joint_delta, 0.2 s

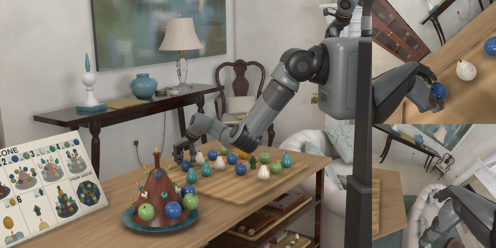R joints 84 56 -43 99 -111 99 -126, 544 -65 505, 0 0 -100, 100 0 0, 96, tips 17 -13 122, 29 106 123, 6 107 125, -18 107 121. L joints 2 34 6 81 9 -58 42, 517 577 48, 0 0 -100, -71 -70 0, 53, tips 17 -11 124, 27 -81 125, 6 -80 125, -13 -40 66. Torso joints 749. Base. Camera -1316 632 645, 97 -3 -23, -4 -100 -4

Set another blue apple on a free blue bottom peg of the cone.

R500501500501500500500500 L502495496484493517503492t500496500i500505500m500505500r500500499 B500500500
